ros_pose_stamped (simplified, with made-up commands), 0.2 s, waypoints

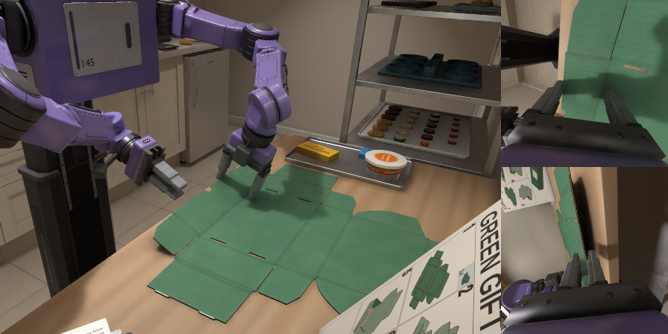R 385 -78 47, 91 3 -42, -42 -2 -91, 17. L 457 44 29, -33 -1 -94, 94 3 -33, 78. Base. Camera 868 -621 443, -45 79 -43, 86 51 4
right_pose: {position: {x: 0.3852, y: -0.0779, z: 0.0474}, orientation: {x: -0.606, y: 0.586, z: -0.374, w: 0.386}}
right_gripper: {position: 0.0170}
left_pose: {position: {x: 0.4566, y: 0.0441, z: 0.0290}, orientation: {x: -0.687, y: -0.707, z: 0.121, w: 0.117}}
left_gripper: {position: 0.0782}
base: {forward: 0.0000, left: 0.0000, turn_left: 0.000}

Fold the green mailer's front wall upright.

right_pose: {position: {x: 0.4078, y: -0.0774, z: 0.0374}, orientation: {x: -0.607, y: 0.587, z: -0.373, w: 0.385}}
left_pose: {position: {x: 0.4570, y: 0.0450, z: 0.0217}, orientation: {x: -0.685, y: -0.706, z: 0.129, w: 0.127}}
left_gripper: {position: 0.0755}
base: {forward: -0.0001, left: 0.0000, turn_left: 0.000}
